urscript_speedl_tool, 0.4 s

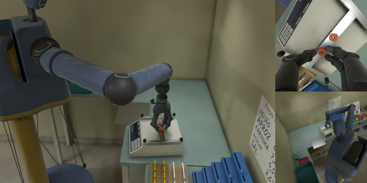R 126 917 1204, 1 100 0, 80 -1 61, 24, tips 0 -24 177, 15 23 178, -15 22 178. Base. Camera 1048, 0 49 87, 100 1 0

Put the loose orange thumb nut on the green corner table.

speedl(in_tool([0.003, 0.001, 0.007, 0.00, 0.00, 1.32]), a=5)
rq_move(215)
set_thumb([0.000, 0.000, 0.000])
set_index([0.000, 0.000, 0.000])
set_middle([0.000, 0.000, 0.000])
set_base([0.000, 0.000, 0.000])
